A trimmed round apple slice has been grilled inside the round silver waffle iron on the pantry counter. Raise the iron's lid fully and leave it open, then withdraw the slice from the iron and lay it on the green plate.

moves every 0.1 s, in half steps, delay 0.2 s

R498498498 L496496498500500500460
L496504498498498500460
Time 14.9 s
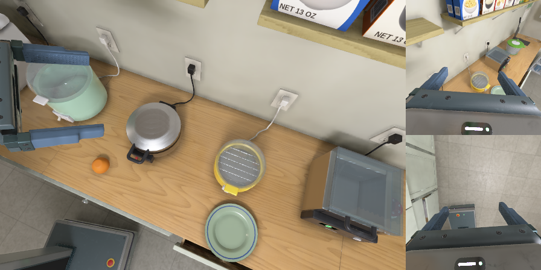C567 R489672103500600500483500402110e406651117 L464563293585542533533506406110e351533337

L494516500492496500460
L492536500484492503500
L490556503476486505500
L486574505470480508460
L482584505466476508480
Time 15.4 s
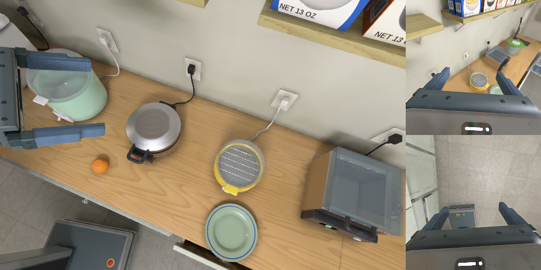C567 R489672102500600500483500402110e406651117 L464565293584543533535504406102e353536338

L480588503466474508500
L480588505466472508500
L480588505466470508500
L480588507466470506500
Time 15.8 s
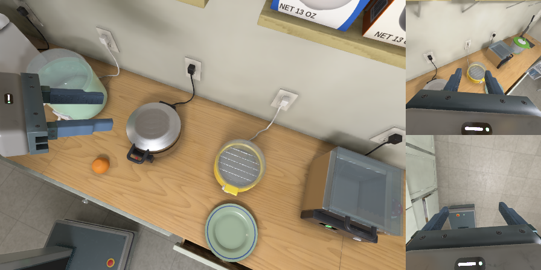C567 R489672103500600500483500402110e406651117 L462580294577554534547487413050e359547343

L480588507466468506500
L482590509468468506500
L484590509470466504500e539632510
L482590505470464504500e532626504
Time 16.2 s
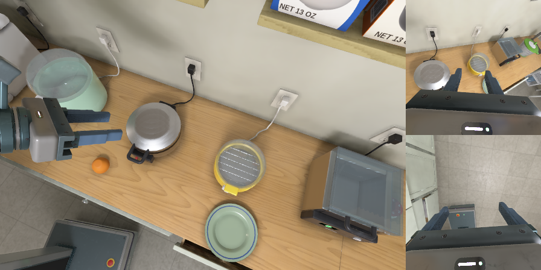C567 R489672102500600500483500402110e406651117 L459596295569563535562472427050e366565348

L482592503472462501500e520602501
L480594501474462501500e520620493
L480594497476462499500e519648485
L478596495476462497500
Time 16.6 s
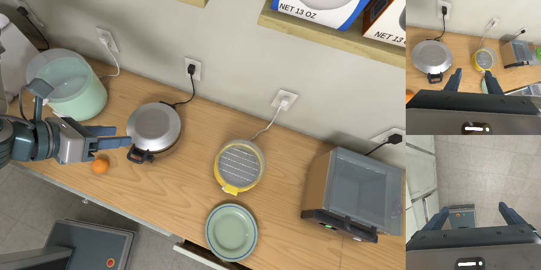C567 R489672103500600500483500402110e406651117 L458610296561571536575463445050e372586349

L478598493478460495500
L476598493480460493500
L473594489481458491500
L472588492483458489500
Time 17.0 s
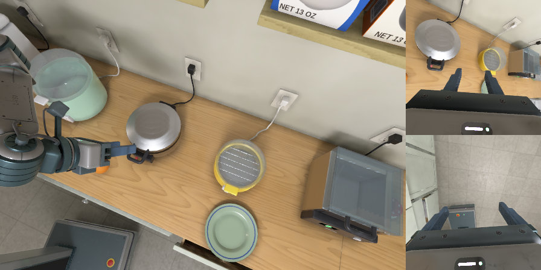C567 R489672103500600500483500402110e406651117 L455630296553576538585455473050e374609346

L472584492483458487500
L472578496485460485500
L472574498487460483500
L472568501489460483500
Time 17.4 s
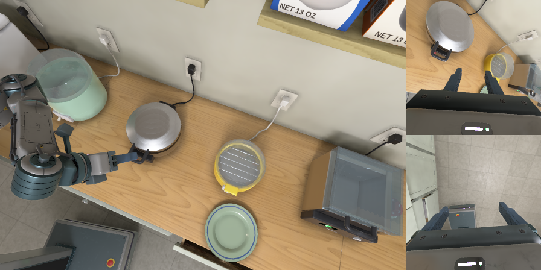C567 R489672103500600500483500402110e406651117 L451646294548577542585448500050e371634337

L470562504491458482500
L472558505493458482500
L472554507495458480500
L474550509495458480500
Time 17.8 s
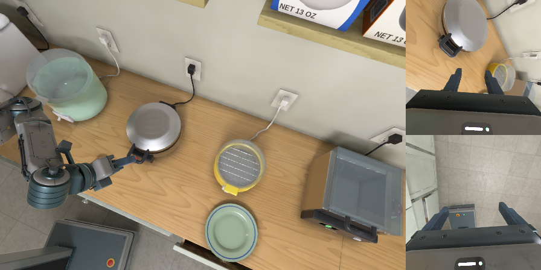C567 R489672103500600500483500402110e406651117 L447659295545576548576440524050e363650328

L474548509497458482500
L476548509497458482500
L476548507497458482500
L476548507499458482500
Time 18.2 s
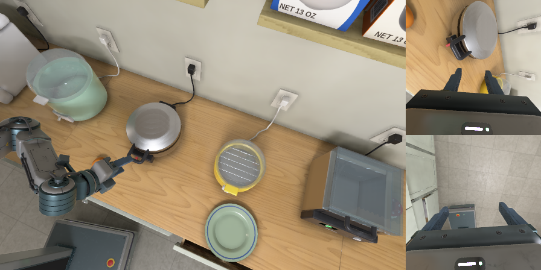C567 R489672102500600500483500402110e406651117 L442668296540573556560433544050e355662317

L476546505499458484500
L476544501499462486500
L480536499499468490500
L484526497500476492500
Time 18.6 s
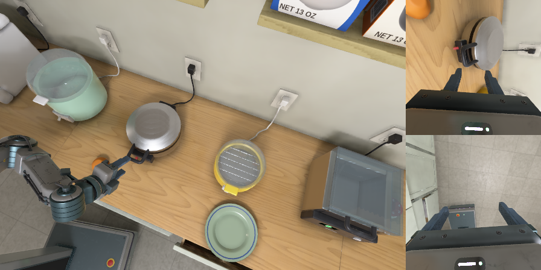C567 R489672103500600500483500402110e406651117 L439676297533570563543429556050e348672305

L490516499500484496500
hold
hold
hold
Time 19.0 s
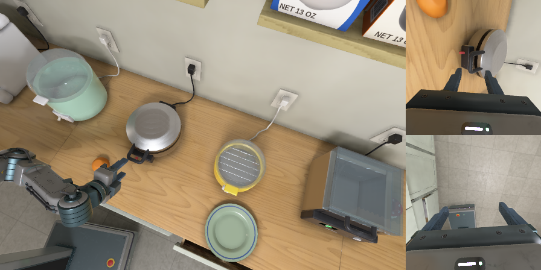C567 R489672102500600500483500402110e406651117 L436683297524568569527427563050e346677296

hold
hold
L496496498
L496494498
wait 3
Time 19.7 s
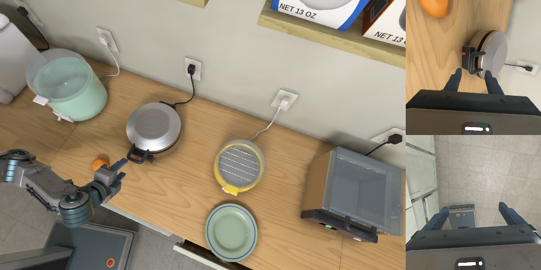C567 R489672102500600500483500402110e406651117 L436683297524568569526427564050e346677296

L502508506502498502490
L509522516504494504500
L518542529506488508500
L522554539509484512500
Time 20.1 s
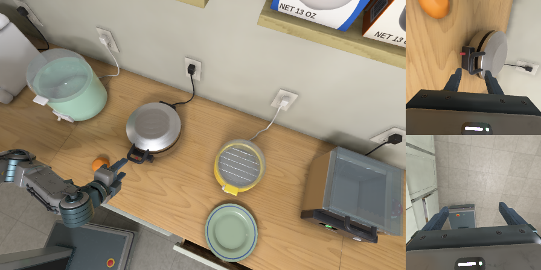C567 R489672102500600500483500402110e406651117 L436684298523568569526427563050e346677296

L520556543509484514500
L514550543507486514500
L508536536504490508500
L501524528502494504500
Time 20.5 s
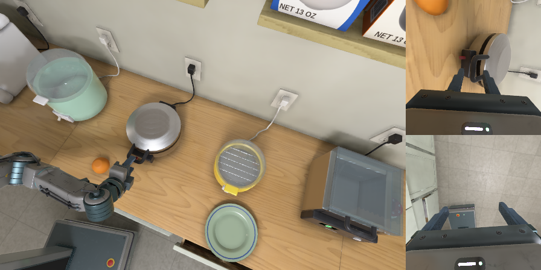C567 R489672102500600500483500402110e406651117 L440693305512566574525426562040e350678294

L499512516502496502500
hold
hold
R498498498 L498498498500500500460
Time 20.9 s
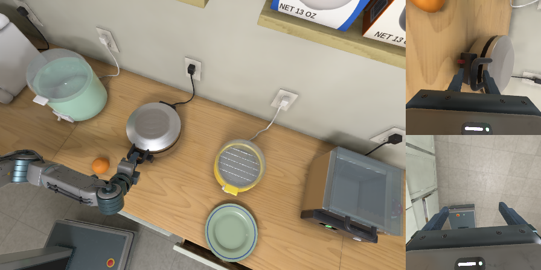C567 R489672103500600500483500402110e406651117 L441698309507565576525425562040e352677295

hold
hold
L498496500
hold
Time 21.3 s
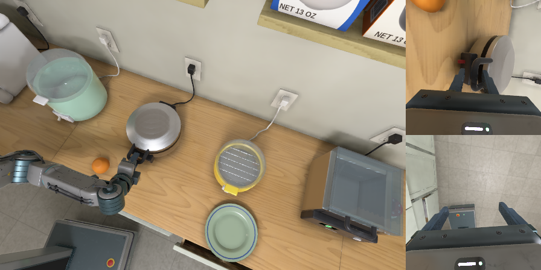C567 R489672102500600500483500402110e406651117 L441698309506565576525426562026e352678295

hold
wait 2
L496486498504500500500
L498470500512502495500
L498444504522502491500
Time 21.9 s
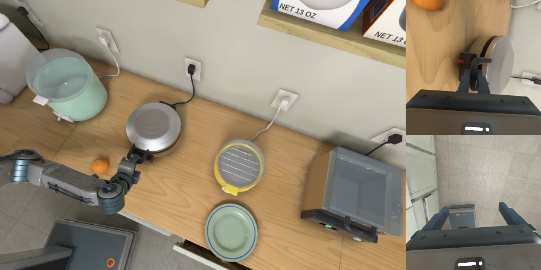C567 R489672103500600500483500402110e406651117 L441698310507565576525425562014e352677296

L500420508531502488500
L505402516539502486500
L507390524543502484500
L512378533545502482500
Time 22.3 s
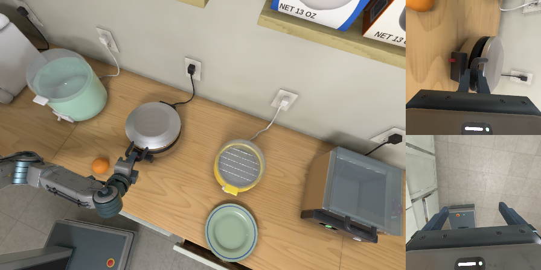C567 R489672102500600500483500402110e406651117 L441691310508558581521419555014e352678294

L516372543547502481500
L521370555545502482500
L526374565541500484500
L528378573535500484500
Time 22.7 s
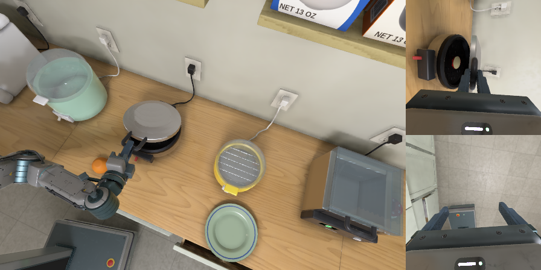C567 R489672102500600500483500402110e406651117 L443669316514533594513406531014e354677295

L530384580529500486500
L535392586523500489500
L535402592516498491500
L537412598
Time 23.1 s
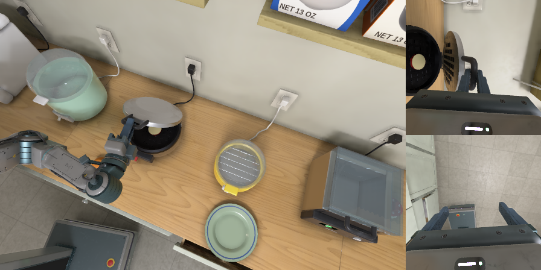C567 R489672103500600500483500402110e406651117 L449649328516513598506401512014e360668310

L540422602502498496500
L542434608492498498500
L542444610484498501500
L544456614478496505500
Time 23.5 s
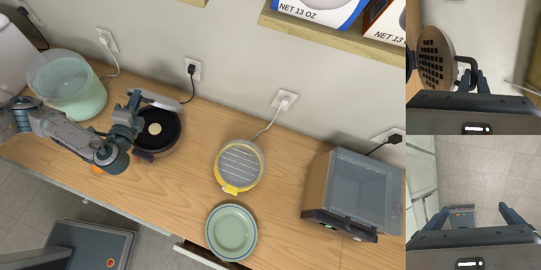C567 R489672103500600500483500402110e406651117 L456635346517509598506401509014e366647330

L544466614476496507500
L544476614478496507500
L542486610480498505500
L537492596486498503500
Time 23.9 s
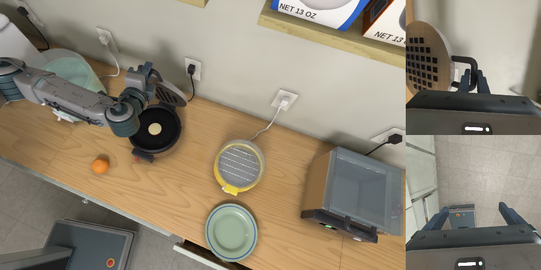C567 R489672103500600500483500402110e406651117 L464629366515524596511403523014e370622343

L530496578492498500500
L519498555
L510496534
L503494516502496496500
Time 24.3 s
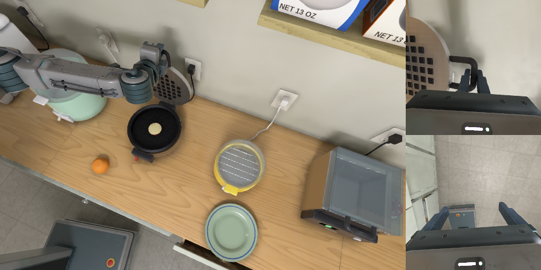C567 R489672103500600500483500402110e406651117 L471629383514534593515406532014e372615345

hold
hold
hold
hold
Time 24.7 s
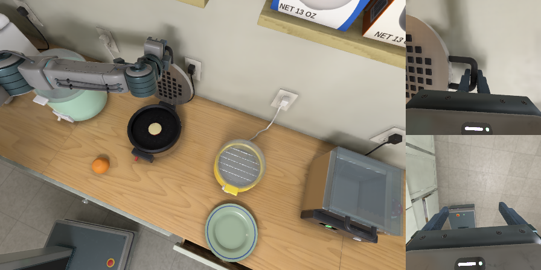C567 R489672103500600500483500402110e406651117 L472629386514534593515407532014e374617344

L496492496500500500500
hold
hold
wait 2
L494494494502500500518
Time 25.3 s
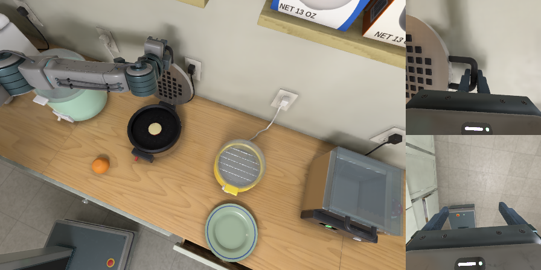C567 R489672103500600500483500402110e406651117 L472629386514535593515407533014e374616344

hold
hold
hold
hold
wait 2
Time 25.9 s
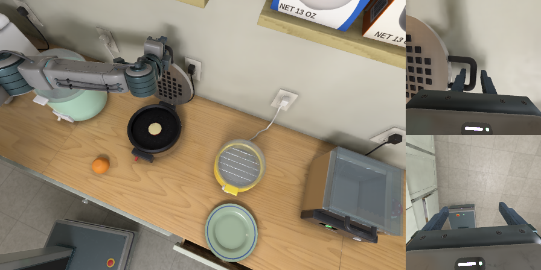C567 R489672102500600500483500402110e406651117 L472629386514534593515406532032e374617344

hold
L496494494500500498500
L493488478502498496500
L490482458
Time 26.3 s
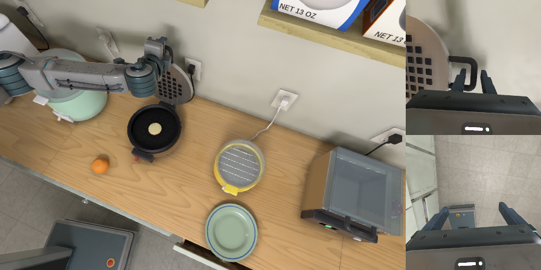C567 R489672103500600500483500402110e406651117 L472629386514534593515407532032e374617344

L484482429500504504500
L479490407499512516504
L473522401496522532500
L469556412494528546514
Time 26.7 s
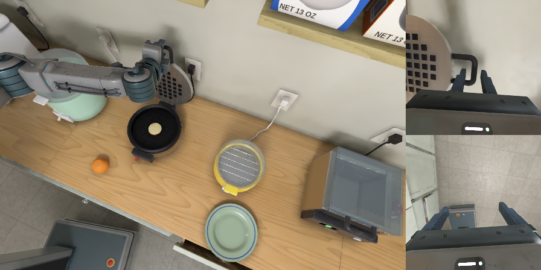C567 R489672103500600500483500402110e406651117 L471628380514534593514406532032e374618343

L468582430493534554500
L469594444491536557512
L471594451491536557500
L473594453491536557510
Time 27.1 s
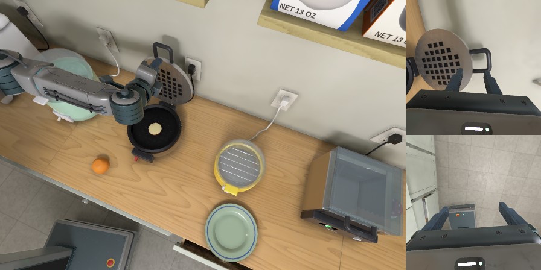C567 R489672102500600500483500402110e406651117 L467635364520540590540414530046e371616345

L473592453491538559500
L474590455491538559508
L472588455491538557500
L472590455493536556500
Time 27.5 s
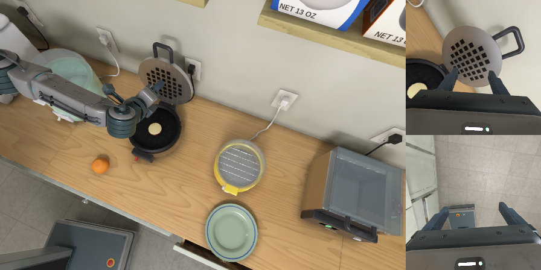C567 R489672103500600500483500402110e406651117 L463652356523552582573435521066e367618345

L469594454493536556500
L469596452493536556500
L469598452491536555500
L469594454493532548503
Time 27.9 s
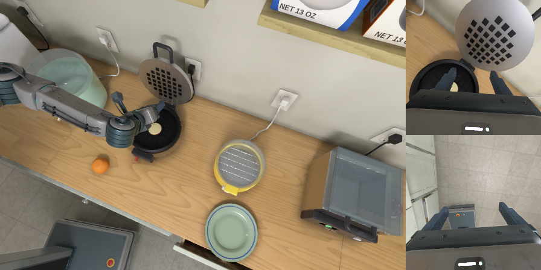C567 R489672103500600500483500402110e406651117 L459669349520563575593465505074e364628341

L474576461494526538500
L480554471495518526500
L489526483499510514500
L494510492
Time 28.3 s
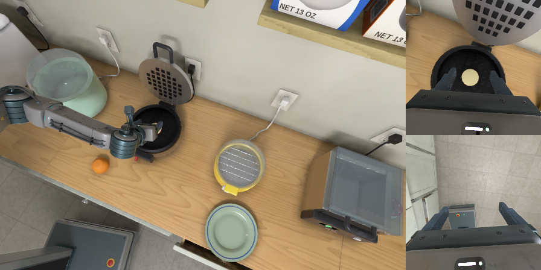C567 R489672103500600500483500402110e406651117 L455684342514571569599491488074e361643333

hold
hold
hold
hold
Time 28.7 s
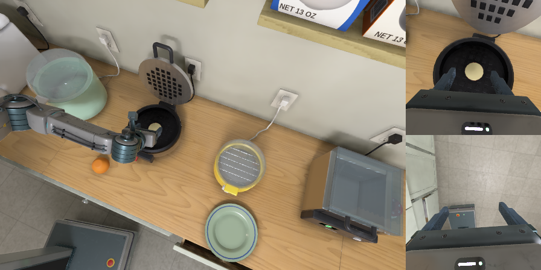C567 R489672103500600500483500402110e406651117 L453689339512573567598500482077e360647331

L498506506500500500497
L503516514500500500496
L505532522
L507542526500500500497
L505544524
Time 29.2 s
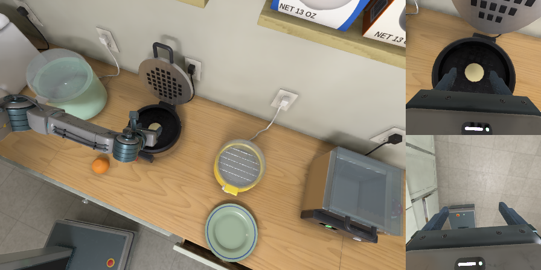C567 R489672103500600500483500402110e406651117 L454691341512573567598500482073e360647331

L503540516
L501530510
L498522504
L498512500
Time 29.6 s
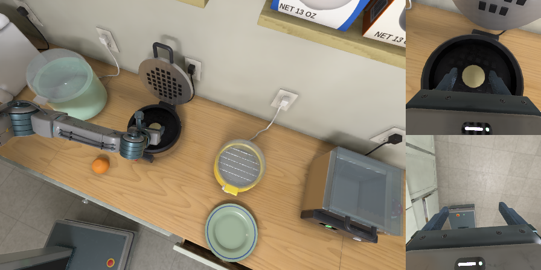C567 R489672103500600500483500402110e406651117 L455699345511573567598501483070e360651328

hold
hold
L498498500500500498497
L498496500500500498496
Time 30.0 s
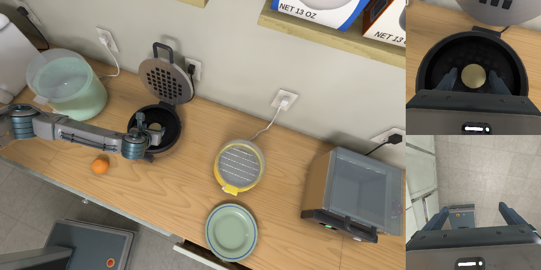C567 R489672103500600500483500402110e406651117 L455702345512573567598500482070e360653326

hold
L498496498500500500497
hold
L498496498500500500497
hold
